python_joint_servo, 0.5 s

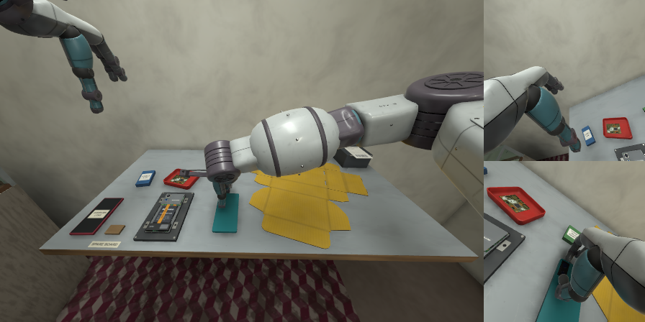R joints 140 31 -110 117 58 -78 103, 714 -9 811, -3 1 -100, 98 -18 -3, 20, tips 24 29 134, 25 86 136, 8 54 85. L joints 118 50 -38 119 54 -101 46, 732 247 1190, 35 2 -94, -94 0 -35, 119, tips 22 14 152, 30 -130 154, 6 -130 154. Torso joints 273. Base. Camera 269 -13 1244, 84 -12 -52, -14 -99 0
right.servo_j([2.435, 0.538, -1.926, 2.041, 1.016, -1.362, 1.797])
right.gripper.move(0.020)
right.move_thumb(0.024, 0.029, 0.134)
right.move_index(0.025, 0.086, 0.136)
right.move_middle(0.008, 0.054, 0.085)
left.servo_j([2.052, 0.875, -0.667, 2.080, 0.943, -1.767, 0.804])
left.gripper.move(0.119)
left.move_thumb(0.022, 0.014, 0.152)
left.move_index(0.030, -0.130, 0.154)
left.move_middle(0.006, -0.130, 0.154)
torso.move(0.273)
base.move(0.000, 0.000, 0.000)

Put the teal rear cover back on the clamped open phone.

right.servo_j([2.464, 0.426, -1.876, 1.969, 1.095, -1.404, 1.803])
right.gripper.move(0.006)
right.move_thumb(0.025, 0.039, 0.131)
right.move_index(0.027, 0.075, 0.131)
right.move_middle(0.009, 0.055, 0.079)
left.servo_j([2.053, 0.874, -0.667, 2.079, 0.944, -1.768, 0.804])
